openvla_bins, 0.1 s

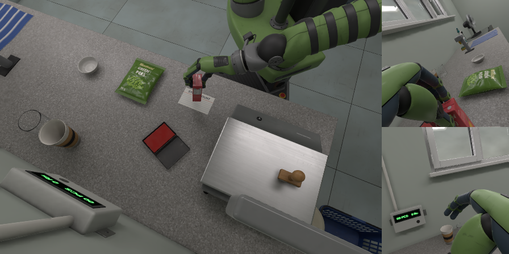R -161 -445 538, 14 95 29, -85 27 -46, 118, tips 15 -28 141, 23 110 144, 6 110 144. L 22 -145 669, -38 33 86, 92 10 37, 26, tips 15 -16 147, 23 -56 144, 6 -58 144. Camera 714, -5 -33 -94

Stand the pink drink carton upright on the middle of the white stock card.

128 128 128 128 128 128 255 128 128 128 128 128 128 128 128 128 128 128 129 128 129 129 25 128 128 128 128 128 128 128 128 128
